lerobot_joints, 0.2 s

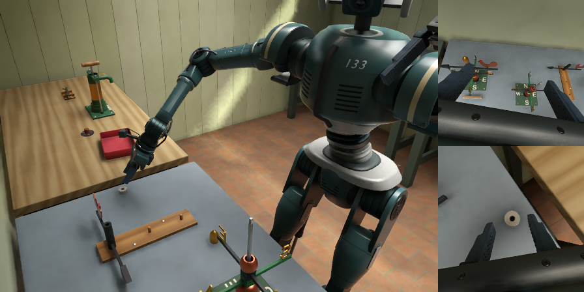R joints 54 69 -88 86 -141 39 74, 505 -493 69, 51 -24 -82, -44 -90 -1, 51. L joints 32 110 18 124 -68 73 27, 363 316 603, 76 -16 -63, -23 -97 -4, 110. Torso joints 445. Base. Camera 830 498 761, -51 -70 -50, -81 59 0
{"right_j1.pos": 54.3, "right_j2.pos": 68.9, "right_j3.pos": -88.3, "right_j4.pos": 85.8, "right_j5.pos": -141.5, "right_j6.pos": 39.0, "right_j7.pos": 73.6, "right_grip.pos": 46, "left_j1.pos": 31.9, "left_j2.pos": 109.9, "left_j3.pos": 17.8, "left_j4.pos": 124.1, "left_j5.pos": -67.8, "left_j6.pos": 72.7, "left_j7.pos": 26.7, "left_grip.pos": 100, "t1.pos": 444.8, "forward.pos": 0.0, "left.pos": 0.0, "turn_left.pos": 0.0}

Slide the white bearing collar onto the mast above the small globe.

{"right_j1.pos": 54.1, "right_j2.pos": 68.9, "right_j3.pos": -88.2, "right_j4.pos": 86.0, "right_j5.pos": -142.0, "right_j6.pos": 39.3, "right_j7.pos": 74.2, "right_grip.pos": 46, "left_j1.pos": 31.9, "left_j2.pos": 109.9, "left_j3.pos": 17.8, "left_j4.pos": 124.1, "left_j5.pos": -67.8, "left_j6.pos": 72.7, "left_j7.pos": 26.7, "left_grip.pos": 100, "t1.pos": 444.8, "forward.pos": 0.0, "left.pos": 0.0, "turn_left.pos": 0.0}
